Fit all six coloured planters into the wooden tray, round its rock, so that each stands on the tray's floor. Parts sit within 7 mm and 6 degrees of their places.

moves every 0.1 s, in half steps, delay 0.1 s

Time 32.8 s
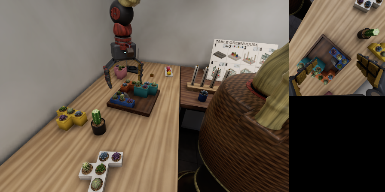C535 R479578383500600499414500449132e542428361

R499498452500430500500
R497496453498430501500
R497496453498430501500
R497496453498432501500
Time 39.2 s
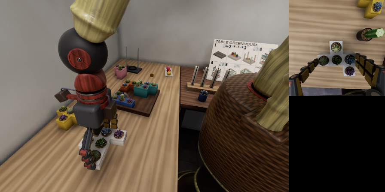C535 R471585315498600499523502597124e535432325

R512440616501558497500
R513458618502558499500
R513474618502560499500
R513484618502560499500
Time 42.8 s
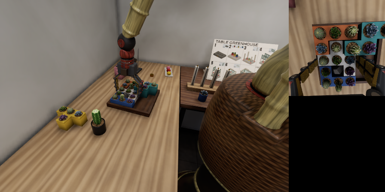C535 R479607409500600500595500469124e532451379

R502504499
hold
hold
hold
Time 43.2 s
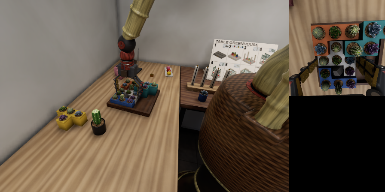C535 R479609409499600500595501469124e531452380

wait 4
R502494499
hold
hold
hold
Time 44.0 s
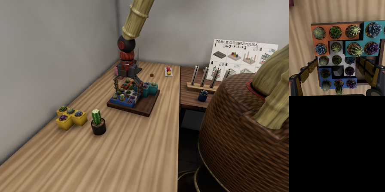C535 R479609409499600500595501469124e531452380

R504496499500500500510
R504496499500500500507
hold
hold
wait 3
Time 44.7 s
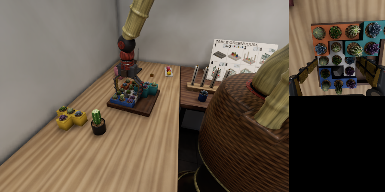C535 R479609409500600500595501469131e531452380

hold
R502478499
R503456497
R502432499
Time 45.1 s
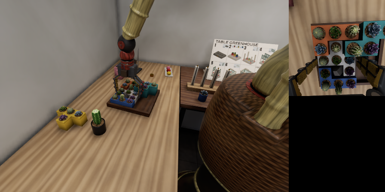C535 R479608409500600500595500469131e531451379

R504424499
R502418499
R501424497500500500469
R496434495500504500500
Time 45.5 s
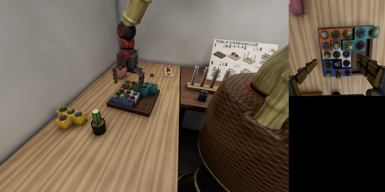C535 R479593409499600500595501469131e537441376

R490448489499510498500
R474460473499522498500
R457470459500532500500
R443476447500544500500
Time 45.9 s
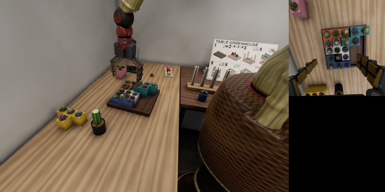C535 R475581405500600500591500459127e539435371

R435482437500550500500
R432486432500554500500
R430488432501556502500
R430492434499556503500
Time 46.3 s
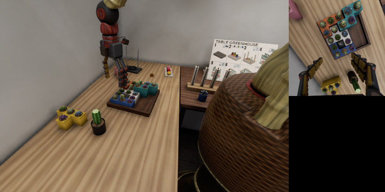C535 R461578392500600501570500429100e532437363

R430494434499556503500
R430498434498556501500
R430502432498556501500
R430510432499556503500
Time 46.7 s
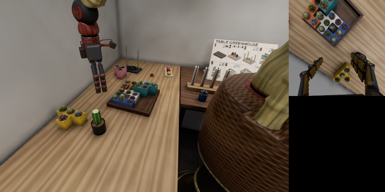C535 R446578378500600500536500407100e524443356

R430514432501556502500
R430522432501556502500
R430528434501554502500
R441534441499548503500
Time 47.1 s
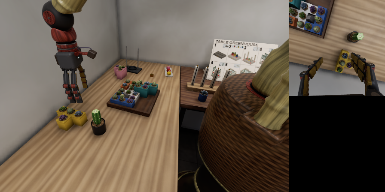C535 R432582366500600500501500400100e517450351

R451532453499540503500
R469530468499526503500
R484522484501514502500
R498512492501506502500
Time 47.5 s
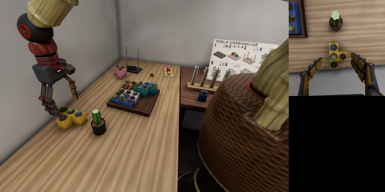C535 R420590355500600500471500404100e508463346

hold
R504496499499500503500
hold
hold
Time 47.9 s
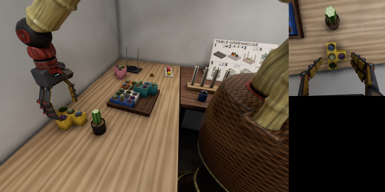C535 R420591354499600500469500405100e508463346

R502504499
R502512499
R502524499
R502528499
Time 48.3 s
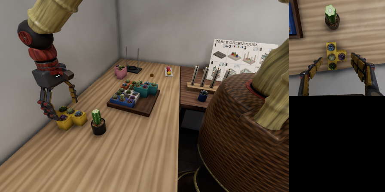C535 R420593355499600500469500405100e508465346

R504530501
R504524501501500502470
R506518498
R504510499
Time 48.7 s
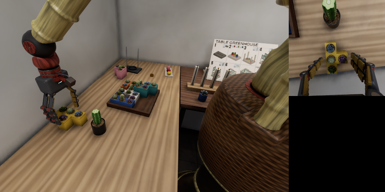C535 R420599355499600500469500405100e506468346

R502502499
hold
hold
hold
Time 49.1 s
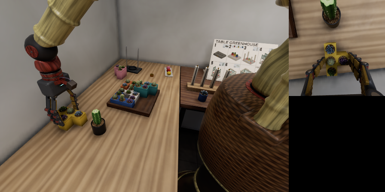C535 R420602355499600500469500405082e506470346

R508480506500504500500
R518466515500510500500
R535448537500522500500
R556438555500532500500
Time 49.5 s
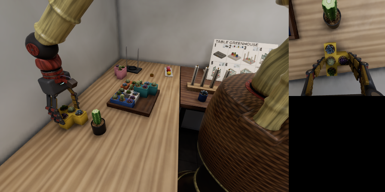C535 R422598357499600500464500407082e509464348

R574432573500544500500
R584432578500552500500
R595438578501554497500
R596442574501556497500
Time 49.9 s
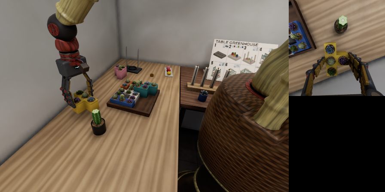C535 R437586372498600500436498423082e521447356

R600448568501556497500
R602456561499556498500
R608464555499556498500
R612470552501556497500
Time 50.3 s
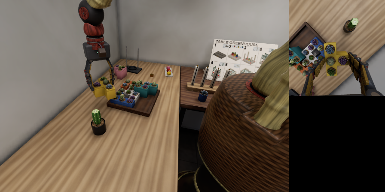C535 R455578385498600500413498450082e531437361

R614476547501556497500
R614482541499556498500
R618488533499556498500
R619494529501554497500
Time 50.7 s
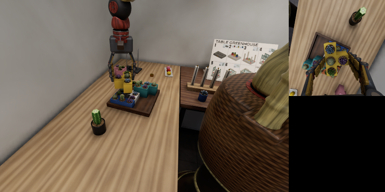C535 R481573396498600500400498494082e548426366

R610500521501548497500
R593504514499540498500
R563512507499528498500
R537518503499516496500
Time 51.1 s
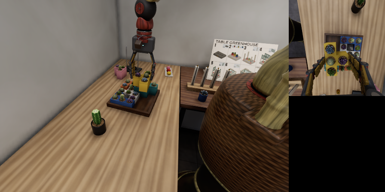C535 R502575401498600500404498527082e557422367

R515512501501506497500
hold
hold
hold
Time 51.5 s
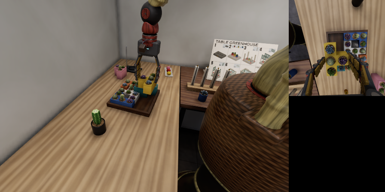C535 R504578401499600500405499531082e557423368

hold
hold
R500500500
R500508500
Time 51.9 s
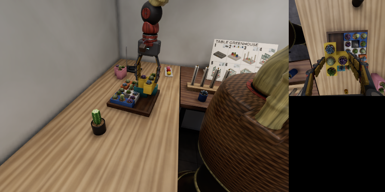C535 R505577401499600500405499531082e557423368

R502518499
R504526499
R504532499
R503536497
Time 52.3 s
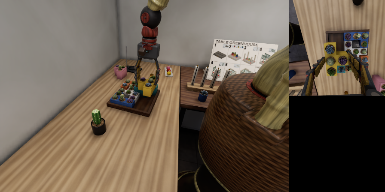C535 R504582401499600500405499531082e554425370

R503538497
R504536499
R502536499
R504536499
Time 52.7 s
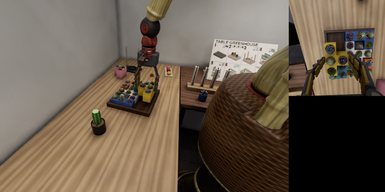C535 R504592401499600500405499531082e549433373

R504530499
R504522499
R502512499
R504506499
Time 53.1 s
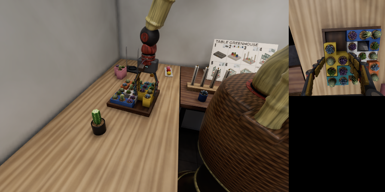C535 R504599401499600500405499531082e546437375

R502498499
hold
hold
R502494499500500500500
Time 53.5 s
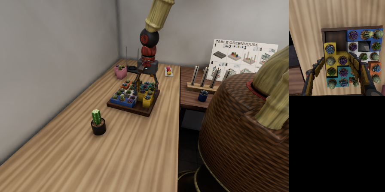C535 R504600401499600500405499531082e545437375

hold
hold
hold
R502496499500500500510
R502496499500500500507
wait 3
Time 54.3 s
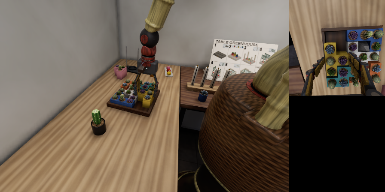C535 R504600401499600500405499531082e545437375

R504498499
hold
hold
hold
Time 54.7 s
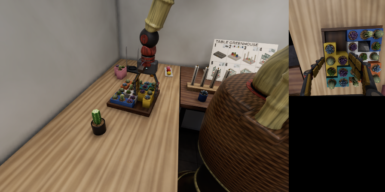C535 R504600401499600500405499531089e545437375

R503476497
R503454497
R502436499
R504434501500498500511
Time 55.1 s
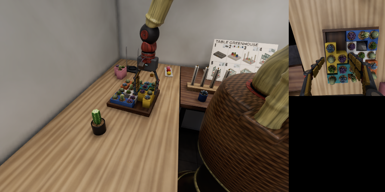C535 R504592401499600501405499531089e549432373

R499440504500494500500
R495454510498488501500
R487468523498472501500
R477476539500456500500
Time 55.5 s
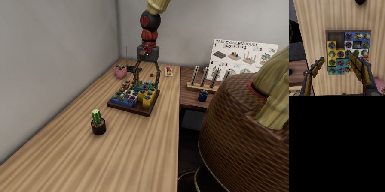C535 R503583403498600500402499521097e553427371

R470482550499442498500
R466486557499434498500
R465492562500428500500
R465494562501426502500
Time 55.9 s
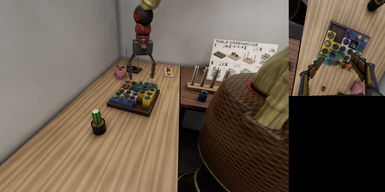C535 R496581413500600499402500482100e551429375

R465494562501426502500
R465496562501428502500
R464498562500428500500
R464500562502428499500
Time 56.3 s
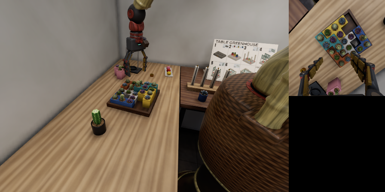C535 R488580428500600499429499429100e546436384

R462500563503426501500
R463500560501426502500
R465500560501426502500
R465502562501428502500
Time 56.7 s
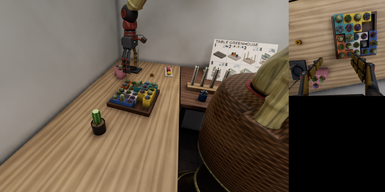C535 R479581441501600499476499403100e541444391

R464502562503428501500
R464500562503428501500
R463500560501426502500
R465500562501426502500
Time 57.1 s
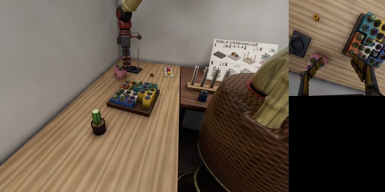C535 R472582453501600500521500402100e538451396

R465502562503428501500
R465502562503428503500
R463502560501428504500
R465500560501428502500
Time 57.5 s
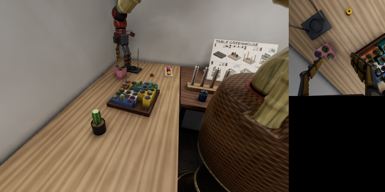C535 R463583468500600500573500431100e533466404

R469500552503436501500
R476500543503448501500
R486500528501466502500
R494498515501480502500
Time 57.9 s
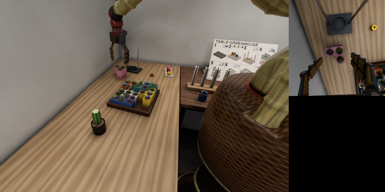C535 R457584477500600501592500462100e530476408

R499496504
hold
R503496497501500502500
hold
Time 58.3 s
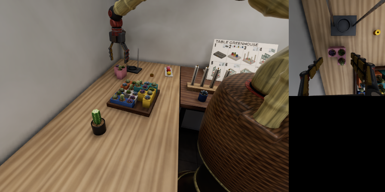C535 R456584478500600501595501467100e530479409

hold
R504508499
R503520497
R505536496
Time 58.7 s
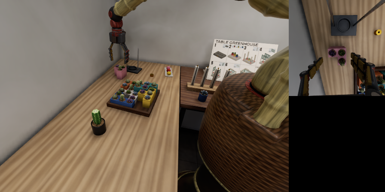C535 R456587478499600501595501467100e530481410

R503544497
R503546497
R504540499500500500470
R504528499
